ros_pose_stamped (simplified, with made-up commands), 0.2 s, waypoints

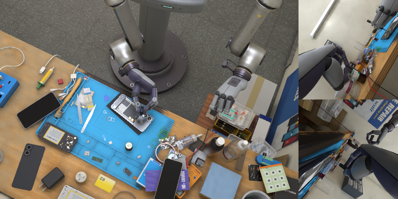R 675 113 82, 99 15 -7, -16 98 -8, 5, tips 15 39 137, 23 61 138, 5 61 137, -12 59 134. L 620 385 113, 71 6 -70, -63 49 -60, 0, tips 16 -42 112, 24 -56 113, 5 -32 80, -11 -28 71. Camera 1059 178 1154, -37 -4 -93, -28 96 7
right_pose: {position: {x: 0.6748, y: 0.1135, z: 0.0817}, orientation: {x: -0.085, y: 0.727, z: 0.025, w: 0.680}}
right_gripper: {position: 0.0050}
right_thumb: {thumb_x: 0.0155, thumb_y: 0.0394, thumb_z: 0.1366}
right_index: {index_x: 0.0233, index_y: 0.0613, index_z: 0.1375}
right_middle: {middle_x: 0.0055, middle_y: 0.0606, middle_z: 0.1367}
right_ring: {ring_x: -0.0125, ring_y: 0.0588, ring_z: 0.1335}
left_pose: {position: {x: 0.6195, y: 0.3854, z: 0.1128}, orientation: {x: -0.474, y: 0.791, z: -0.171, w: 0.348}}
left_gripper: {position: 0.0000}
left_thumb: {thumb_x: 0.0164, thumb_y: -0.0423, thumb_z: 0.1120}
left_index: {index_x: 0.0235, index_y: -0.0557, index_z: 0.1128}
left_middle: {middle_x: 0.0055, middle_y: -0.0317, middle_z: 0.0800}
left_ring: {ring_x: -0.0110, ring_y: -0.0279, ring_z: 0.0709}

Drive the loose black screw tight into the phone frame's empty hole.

right_pose: {position: {x: 0.6735, y: 0.1132, z: 0.0756}, orientation: {x: -0.067, y: 0.732, z: 0.010, w: 0.678}}
right_gripper: {position: 0.0000}
right_thumb: {thumb_x: 0.0212, thumb_y: 0.0725, thumb_z: 0.1216}
right_index: {index_x: 0.0213, index_y: 0.0397, index_z: 0.1271}
right_middle: {middle_x: 0.0055, middle_y: 0.0517, middle_z: 0.1319}
right_ring: {ring_x: -0.0135, ring_y: 0.0549, ring_z: 0.1318}
left_pose: {position: {x: 0.6197, y: 0.3855, z: 0.1126}, orientation: {x: -0.474, y: 0.791, z: -0.171, w: 0.348}}
left_gripper: {position: 0.0006}
left_thumb: {thumb_x: 0.0169, thumb_y: -0.0448, thumb_z: 0.1100}
left_index: {index_x: 0.0235, index_y: -0.0536, index_z: 0.1108}
left_middle: {middle_x: 0.0055, middle_y: -0.0327, middle_z: 0.0863}
left_ring: {ring_x: -0.0110, ring_y: -0.0289, ring_z: 0.0762}
